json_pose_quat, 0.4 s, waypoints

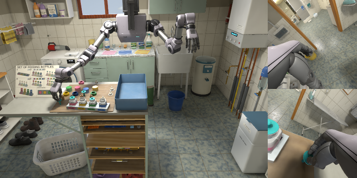R 590 -619 70, 0 0 -100, 94 -34 0, 6, tips 15 34 124, 21 55 126, 5 56 125, -11 40 60, -27 38 55. L 593 425 471, 0 0 -100, -100 0 0, 96, tips 15 12 123, 26 -105 124, 5 -106 125, -16 -106 122, -40 -102 103. Base. Camera 1923 54 851, -88 -2 -47, -1 100 -3
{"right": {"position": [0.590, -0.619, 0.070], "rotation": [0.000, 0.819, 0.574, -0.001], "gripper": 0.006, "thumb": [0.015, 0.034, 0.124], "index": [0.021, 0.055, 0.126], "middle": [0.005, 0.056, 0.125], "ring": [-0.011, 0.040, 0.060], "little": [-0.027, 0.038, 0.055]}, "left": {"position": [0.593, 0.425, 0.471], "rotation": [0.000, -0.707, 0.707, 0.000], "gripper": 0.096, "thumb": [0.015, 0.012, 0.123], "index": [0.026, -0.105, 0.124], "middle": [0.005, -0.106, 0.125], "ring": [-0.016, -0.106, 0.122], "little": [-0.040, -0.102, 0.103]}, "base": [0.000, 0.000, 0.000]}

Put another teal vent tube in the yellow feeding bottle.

{"right": {"position": [0.590, -0.619, 0.074], "gripper": 0.000, "thumb": [0.016, 0.044, 0.121], "index": [0.020, 0.049, 0.124], "middle": [0.005, 0.052, 0.124], "ring": [-0.011, 0.041, 0.057], "little": [-0.027, 0.039, 0.052]}}
